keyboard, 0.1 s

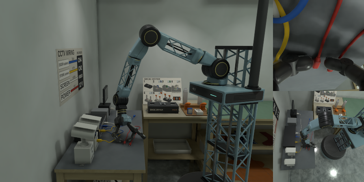R -68 603 1258, 13 88 -45, 99 -11 7, 18, tips 0 -22 157, 30 125 157, 0 20 160, -30 125 157. Camera 611, 0 21 98, 100 -1 0

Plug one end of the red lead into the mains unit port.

> x1 thumb 0 1 0 middle 0 -1 0
